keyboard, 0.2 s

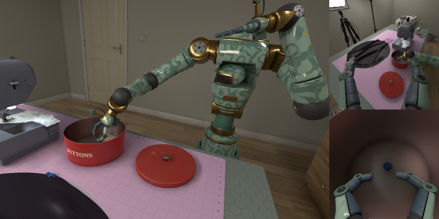R -214 319 505, -47 81 -35, -61 0 79, 31, tips 0 -21 84, 0 21 85. L 155 -45 449, -92 30 -25, -23 11 97, 83, tips 0 50 96, 0 -49 97. Camera 369, 3 35 94, 100 -8 0

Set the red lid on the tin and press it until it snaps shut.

R> d35 r26 s3 q2
